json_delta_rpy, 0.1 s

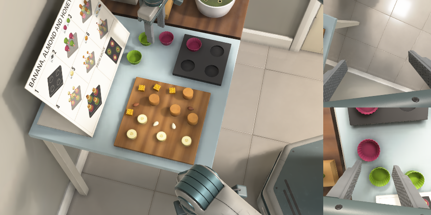R 596 -610 65, -1 1 -100, 69 72 0, 64. L 689 78 259, 0 0 -100, 0 100 0, 128. Base. Camera 802 283 1307, -10 -44 -89, -96 27 -2

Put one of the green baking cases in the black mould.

{"right": {"position": {"x": 4.4, "y": -2.4, "z": -0.8}, "rotation": {"roll": 0.3, "pitch": -0.4, "yaw": -0.7}}}
